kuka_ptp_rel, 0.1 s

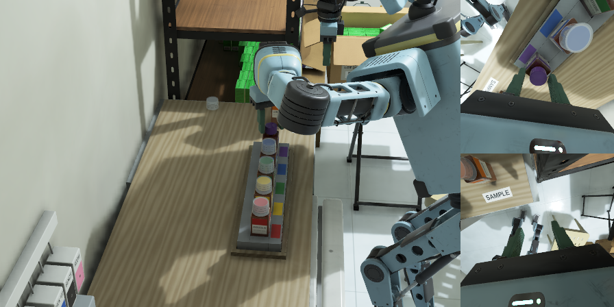R joints 139 15 -91 106 -69 89 -119, 398 -4 180, -1 0 -100, 50 -86 0, 56. L joints 2 107 34 132 105 -85 -163, 359 350 125, -1 0 -100, 55 84 0, 46. Torso joints 385. Base. Camera -514 1706 1102, 50 -67 -55, -80 -59 -1

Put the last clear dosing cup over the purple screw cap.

L: PTP_REL {A1 0.17, A2 0.16, A3 0.14, A4 -0.25, A5 0.33, A6 -0.18, A7 -0.16}
